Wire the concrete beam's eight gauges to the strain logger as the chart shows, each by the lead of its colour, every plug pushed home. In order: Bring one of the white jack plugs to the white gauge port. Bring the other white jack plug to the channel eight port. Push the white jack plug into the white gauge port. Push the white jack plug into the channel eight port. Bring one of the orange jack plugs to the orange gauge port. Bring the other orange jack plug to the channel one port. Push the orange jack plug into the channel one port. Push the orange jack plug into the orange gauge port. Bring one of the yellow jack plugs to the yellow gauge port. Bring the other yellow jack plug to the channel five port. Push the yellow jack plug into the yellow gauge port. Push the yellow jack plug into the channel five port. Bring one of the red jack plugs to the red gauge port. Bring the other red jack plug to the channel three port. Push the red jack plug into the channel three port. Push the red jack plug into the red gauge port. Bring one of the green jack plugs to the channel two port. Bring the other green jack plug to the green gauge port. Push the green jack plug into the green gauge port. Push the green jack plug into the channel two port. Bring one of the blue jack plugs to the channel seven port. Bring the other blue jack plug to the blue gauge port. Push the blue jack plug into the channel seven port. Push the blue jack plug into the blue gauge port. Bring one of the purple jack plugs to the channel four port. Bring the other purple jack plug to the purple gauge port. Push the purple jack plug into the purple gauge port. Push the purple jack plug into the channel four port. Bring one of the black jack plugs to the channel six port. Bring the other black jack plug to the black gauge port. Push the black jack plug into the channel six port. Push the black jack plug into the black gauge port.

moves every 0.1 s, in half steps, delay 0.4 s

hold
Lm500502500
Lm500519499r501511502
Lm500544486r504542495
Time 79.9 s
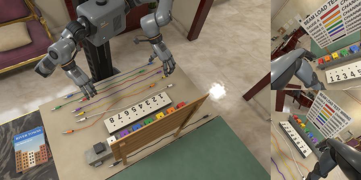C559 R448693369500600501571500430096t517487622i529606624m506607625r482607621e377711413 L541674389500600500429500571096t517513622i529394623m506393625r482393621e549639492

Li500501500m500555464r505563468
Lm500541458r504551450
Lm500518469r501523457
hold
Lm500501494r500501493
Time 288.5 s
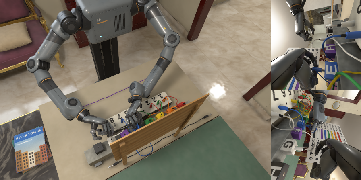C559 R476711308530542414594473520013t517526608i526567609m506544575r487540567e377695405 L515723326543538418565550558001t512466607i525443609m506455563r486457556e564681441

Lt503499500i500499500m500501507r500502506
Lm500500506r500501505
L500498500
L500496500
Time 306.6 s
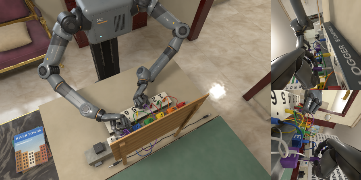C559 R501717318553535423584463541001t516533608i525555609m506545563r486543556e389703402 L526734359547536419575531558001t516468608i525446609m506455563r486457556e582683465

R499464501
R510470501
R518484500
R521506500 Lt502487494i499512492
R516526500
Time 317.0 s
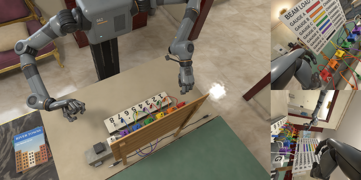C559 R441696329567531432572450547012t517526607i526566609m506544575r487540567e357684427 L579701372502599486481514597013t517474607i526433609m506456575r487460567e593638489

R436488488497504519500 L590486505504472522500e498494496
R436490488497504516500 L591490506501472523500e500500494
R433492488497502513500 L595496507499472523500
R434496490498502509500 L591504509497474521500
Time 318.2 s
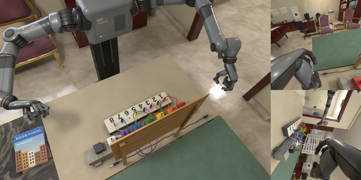C559 R403693323554542427584470545012t517526607i526566609m506544575r487540567e352669430 L627698375464591479434492575013t517474607i526433609m506456575r487460567e593639487

L500500500
R500508500e500510500 L500508500e499502499
R500520500e500522500 L500520500e499516499
R500534500e500536500 L500534500e500534500
R500546500e500544500 L500546500e500544500
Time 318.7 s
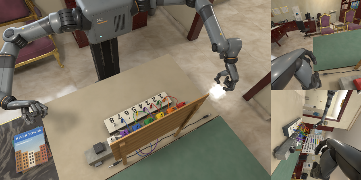C559 R402693323554542427584470545012t517526607i526566609m506544575r487540567e352669430 L628699376464590478434492574013t517474607i526433609m506456575r487460567e593640487

R500554500e501548499 L500554500e500548500
R500550500e501546499 L500552500e500546500
R500542500e500542500 L500544500e500542500
R500542500e500542500 L500542500e500542500
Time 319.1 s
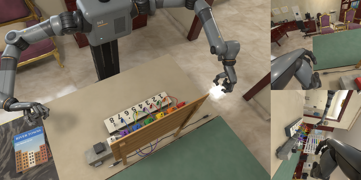C559 R402700323554542427584470545012t517526607i526566609m506544575r487540567e352677430 L628706376464591478434492574013t517474607i526433609m506456575r487460567e593646486

R500540500e500542500 L499540501e500540500
R500540500e500542500 L499540501e500542500
R500542500e500542500 L500540500e500544500
R500542500e500542500 L500542500e500544500
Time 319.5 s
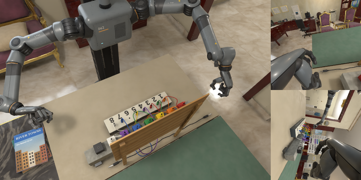C559 R402711323554542427584470545012t517526607i526566609m506544575r487540567e352686430 L628717375464591478434492574013t517474607i526433609m506456575r487460567e593656486

R500538500e500540500 L500538500e500540500
R500530500e499536501 L500530500e499536501
R499516501e499522501 L500514500e499522501
hold
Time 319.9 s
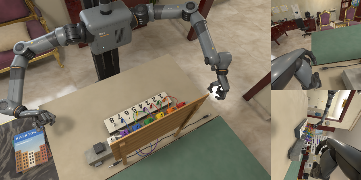C559 R402720323554542427584470545012t517526607i526566609m506544575r487540567e352696430 L628726376464591478434492574013t517474607i526433609m506456575r487460567e593665486

L500498500
hold
hold
L501500499
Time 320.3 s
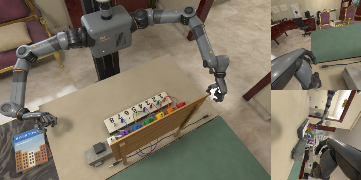C559 R401724323554542427584470545012t517526607i526566609m506544575r487540567e352701430 L628730375464591478434492574013t517474607i526433609m506456575r487460567e593671486

R500500500 L503490497
L506478490
L513468477
L518468465
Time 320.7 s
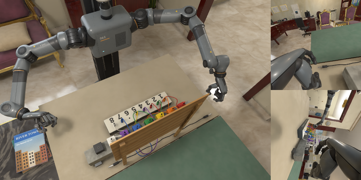C559 R402724323554542427584470545012t517526607i526566609m506544575r487540567e352701430 L628730375464591478434492574013t517474607i526433609m506456575r487460567e593670486

L523484456
L526510456501498499500
L523544462
L518572471
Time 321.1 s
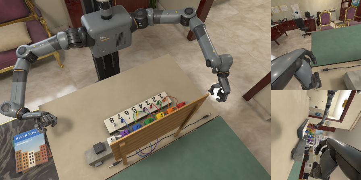C559 R402724323554542427584470545012t517526607i526566609m506544575r487540567e352701430 L631724371464590478434492574013t517474607i526433609m506456575r487460567e592671481

L512590481
L508596488e489546467
L505590494e489544474
L503576497e489536477
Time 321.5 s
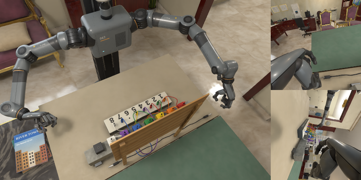C559 R401724323554542427584470545012t517526607i526566609m506544575r487540567e352701430 L635732362464591478433491574013t517474607i526433609m506456575r487460567e589678468

L501554499e491528484
L500532500
L500518503
L500504500
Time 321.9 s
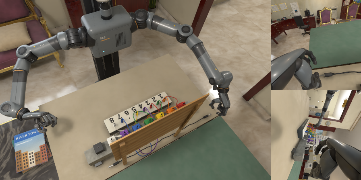C559 R402724323554542427584470545012t517526607i526566609m506544575r487540567e352701430 L636751361464591478433491574013t517474607i526433609m506456575r487460567e587687461

hold
hold
L494502498
L486506495
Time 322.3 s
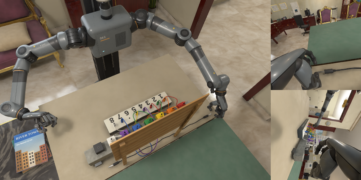C559 R402724323554542427584470545012t517526607i526566609m506544575r487540567e352701430 L637756361464591478433492574013t517474607i526433609m506456575r487460567e586690460

L474512490
L468514488
L468516488
L472518489
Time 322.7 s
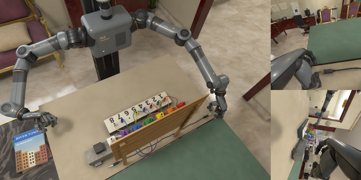C559 R402724323554542427584470545012t517526607i526566609m506544575r487540567e352701430 L635756360464591478433492574013t517474607i526433609m506456575r487460567e586690461

L480518490
L488518495
L494514498
L497510500
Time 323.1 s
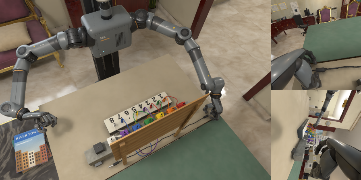C559 R402724323554542427584470545012t517526607i526566609m506544575r487540567e352701430 L628760357464591478433492574013t517474607i526433609m506456575r487460567e587689461

Li500500501
Lt500500501
Lt501498501i500502501
Lt500496500i499505500
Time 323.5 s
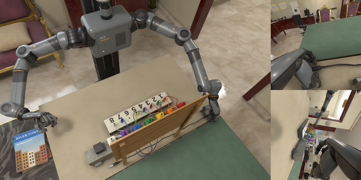C559 R401724323554542427584470545012t517526607i526566609m506544575r487540567e352701430 L627762356465591478433492574013t517474607i526433608m506456575r487460567e586690461

Lt500496500
Li500505500
Li500505500
Lt500498500
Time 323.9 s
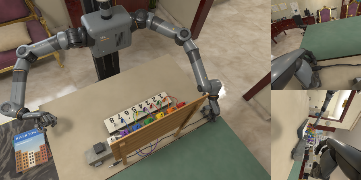C559 R401724323554542427584470545012t517526607i526566609m506544575r487540567e352701430 L627762356465591477433492574012t517473607i526434609m506456575r487460567e586690461

Li500505500
Lt500497501i500505501
Lt500501501i500501500
Lt500499499i500501498m500500499r500500499
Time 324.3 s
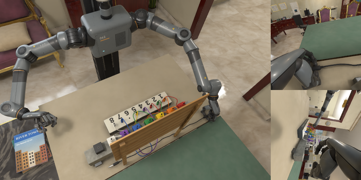C559 R401724323554542427584470545012t517526607i526566609m506544575r487540567e352701430 L627762356465591477433492574005t518470607i525441609m506456575r487460567e586691461

Lt500496498i500503497m500500497r500500497
Lt500495498i500504497
Lm500500497r500500497
L501506501t500495499i499505498m500500497r500500497
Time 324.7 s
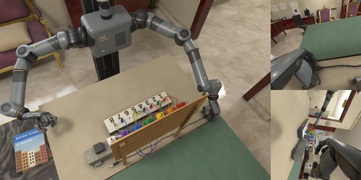C559 R401724323554542427584470545012t517526607i526566609m506544575r487540567e352701430 L627762356465591477433492574003t518469607i525443609m506456575r487460567e586690461

Lm500500497r500500497
Lm500500497r500500497
hold
L501504501t501492498i499507497m500500497r500499497
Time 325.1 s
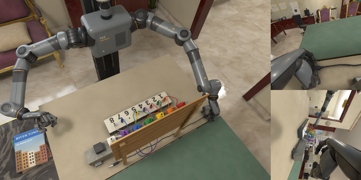C559 R401724323554542427584470545012t517526607i526566609m506544575r487540567e352701430 L627762356465591478433492574002t518468606i525443608m506456571r487460563e586691461

L501498501t502485494i499514492r500499499
L501492501t504477489i499520486m500500498r500499499
L500486500t504479490i499519487m500499498r500499499
L500482500t504483493i499516490m500499498r500499498
Lt505485494i499515491m500499498
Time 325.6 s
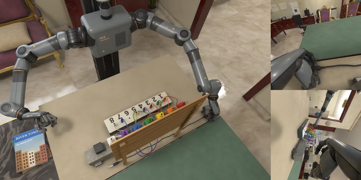C559 R401724323554542427584470545012t517526607i526566609m506544575r487540567e352701430 L627762356464591478433492574001t517468606i525444608m506456567r487459559e586690461

L500494500r500499499
Lt506484493i499516490
hold
hold
